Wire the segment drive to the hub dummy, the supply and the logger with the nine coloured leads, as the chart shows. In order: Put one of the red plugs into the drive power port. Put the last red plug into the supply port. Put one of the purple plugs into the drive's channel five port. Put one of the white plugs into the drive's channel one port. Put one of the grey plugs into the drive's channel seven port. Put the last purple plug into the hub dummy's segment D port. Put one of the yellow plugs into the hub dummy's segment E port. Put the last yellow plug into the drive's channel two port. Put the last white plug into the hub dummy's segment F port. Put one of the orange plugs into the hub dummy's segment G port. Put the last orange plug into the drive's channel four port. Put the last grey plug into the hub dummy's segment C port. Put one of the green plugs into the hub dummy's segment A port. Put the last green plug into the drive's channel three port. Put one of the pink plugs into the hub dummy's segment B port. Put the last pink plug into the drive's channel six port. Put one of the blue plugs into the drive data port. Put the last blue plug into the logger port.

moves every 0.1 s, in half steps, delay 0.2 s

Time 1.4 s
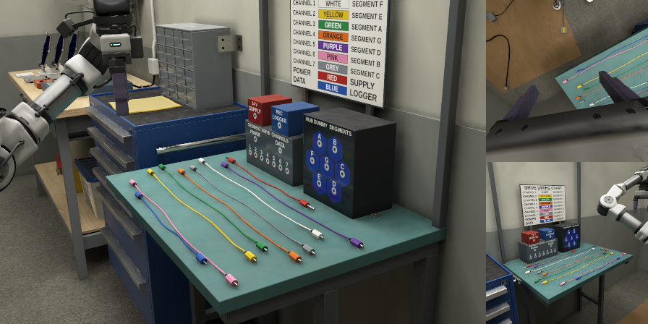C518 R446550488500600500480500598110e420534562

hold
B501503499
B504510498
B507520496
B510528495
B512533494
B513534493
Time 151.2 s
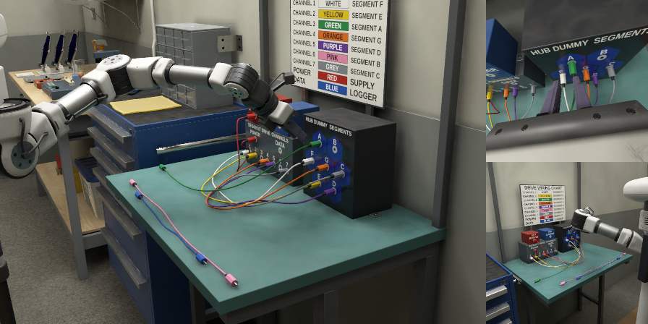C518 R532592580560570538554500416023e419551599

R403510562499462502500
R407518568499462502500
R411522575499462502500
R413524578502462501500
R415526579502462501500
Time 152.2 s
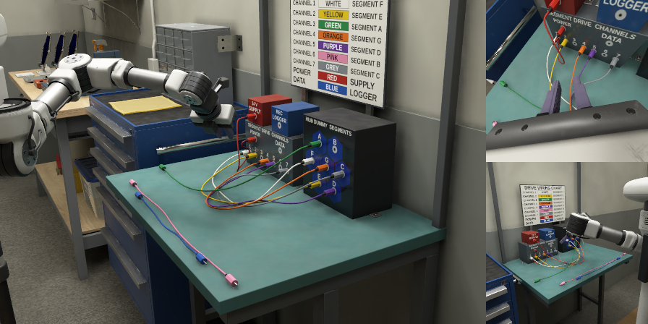C518 R482601617522571567595500469023e386551613

R421528580500464500500
R422528578499464502500
R421530577501464503500
R421530575502466501500e464498500
R421532575500466500500e462496500
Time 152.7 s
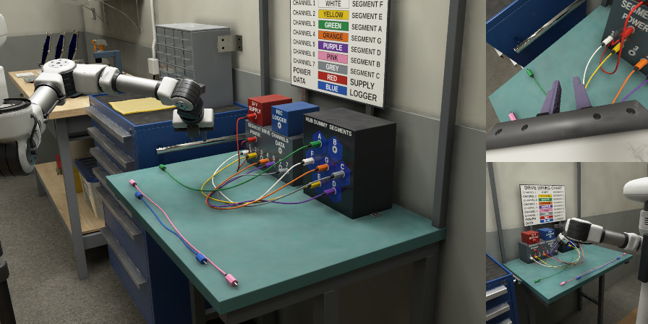C518 R461609638499571571600500501023e374555615

R422534573500464500500
R424538570500464500500
R429544559500466500500
R436554540500470500500
R453554519500478500500
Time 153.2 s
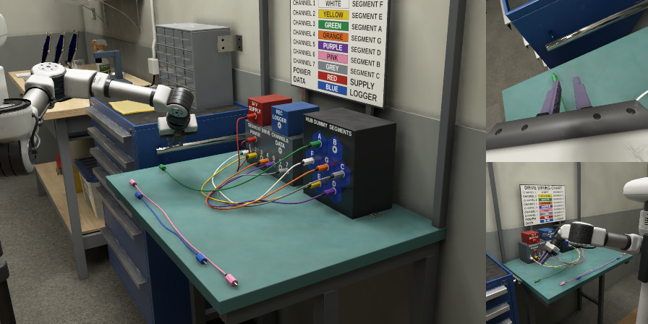C518 R441619656477571567594500533023e366558616

R471548504500486500500
R486532498
R495516496500498500500
hold
hold
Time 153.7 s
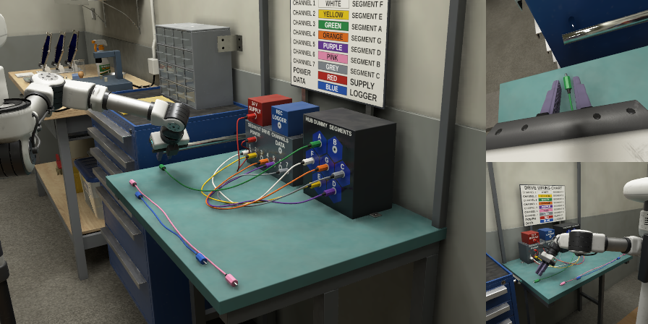C518 R433629658469571563590500544023e364564617

hold
R494510508
R488522516
R488534516500502500500
R493538510
R497532505
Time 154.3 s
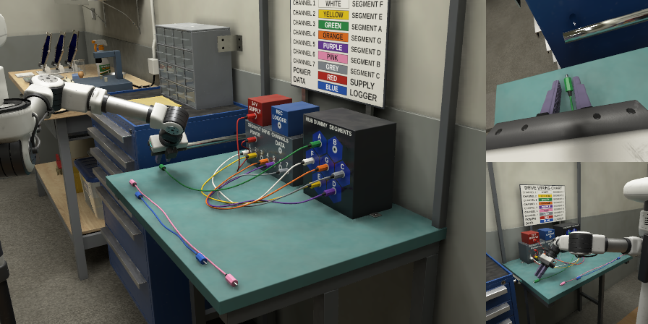C518 R431633661469571563590500544023e363566617

R499522502
R500510500
hold
hold
R500504500500500500477
hold
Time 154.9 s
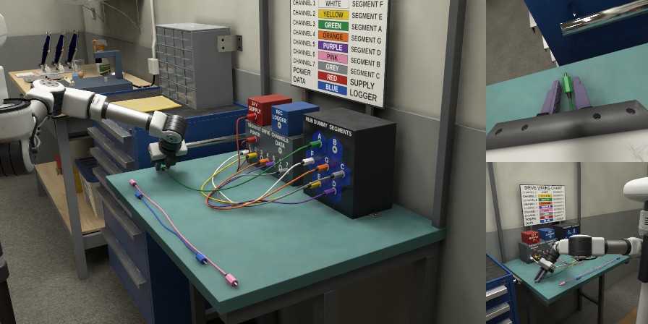C518 R431638661470571564590500543023e363568618

hold
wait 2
R502504501
hold
hold
R505482503500506500500
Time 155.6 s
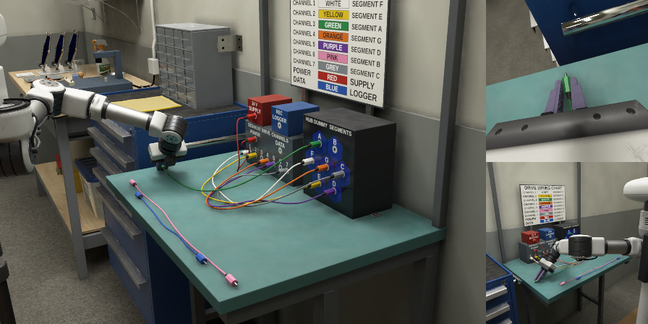C518 R431638661469570564590500543014e363568618

R510456503500516500500
R515432496500526500500
R523426484498532499500
R529440467500536500500
R533460454500538500500
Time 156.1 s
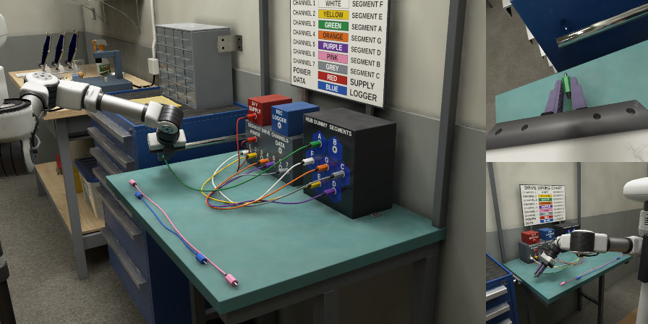C518 R433628661478571567595500530014e360563617

R538476445500540500500
R538482440500538500500
R540488435500538500500
R540492435500538500500
R540494435500538500500
